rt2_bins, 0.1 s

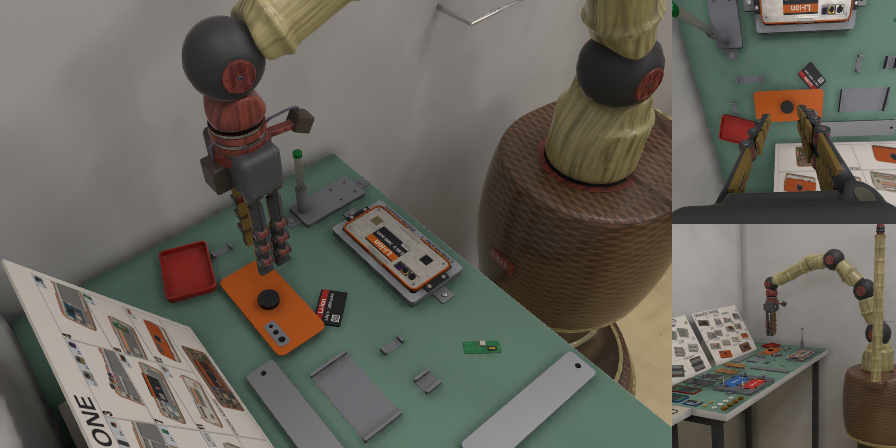R 675 -13 973, 0 0 -100, -12 99 0, 44. Base. Camera 843 512 1567, -33 -61 -72, -86 51 -4

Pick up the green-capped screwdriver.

0 117 116 138 128 128 128 170 128 128 128
